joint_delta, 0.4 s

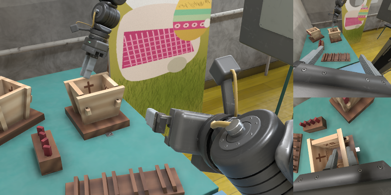R joints 95 84 -118 106 -37 -6 -75, 478 -519 154, 47 18 -86, 9 -98 -15, 27. L joints 65 47 -55 104 -59 36 -142, 480 129 340, -19 -91 -38, -92 30 -25, 110. Torso joints 778. Base. Camera 718 486 617, -37 -79 -48, -90 43 0

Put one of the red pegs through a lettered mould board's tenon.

R530442535496407517510500 L500500499498499501498500 B500500500
